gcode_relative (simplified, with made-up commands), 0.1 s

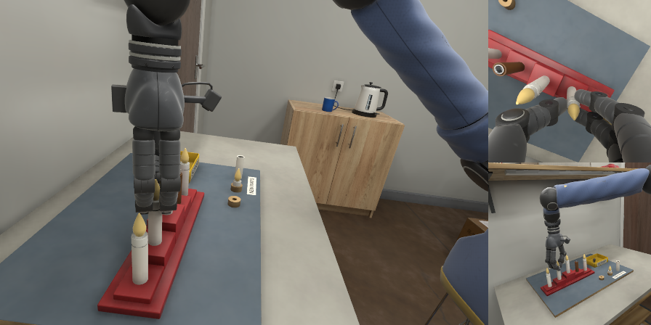R 839 43 979, 0 1 -100, -32 95 1, 7, tips 0 -14 176, 15 16 178, -15 14 177. Camera 738 411 1198, -5 -92 -38, -99 1 12

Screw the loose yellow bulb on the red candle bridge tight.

G91 G1 X-0.4 Y0.4 Z0.1 A0.0 B0.0 C4.3 S8.5
M100 (thumb) 0.0 -2.7 0.6
M100 (index) 0.0 2.7 0.6
M100 (middle) 0.0 2.2 0.7
